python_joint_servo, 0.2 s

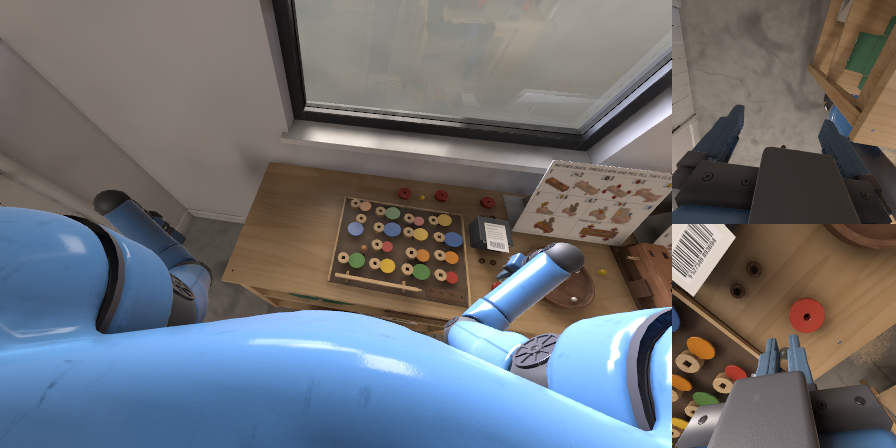R joints 47 11 97 1 -105 -10, 378 -527 896, 4 -3 -100, -59 -81 0, 14. L joints 60 27 77 0 -104 -60, 341 659 917, 0 0 -100, 0 -100 0, 94. Torso joints 742. Base. Camera 94 10 1650, 47 7 -88, 15 -99 0
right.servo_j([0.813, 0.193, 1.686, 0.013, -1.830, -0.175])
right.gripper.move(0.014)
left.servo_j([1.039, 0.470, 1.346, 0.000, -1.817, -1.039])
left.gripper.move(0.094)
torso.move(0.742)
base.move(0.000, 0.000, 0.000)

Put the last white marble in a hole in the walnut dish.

right.servo_j([0.885, 0.323, 1.513, 0.015, -1.736, -0.143])
right.gripper.move(0.000)
left.servo_j([1.039, 0.469, 1.347, 0.000, -1.817, -1.039])
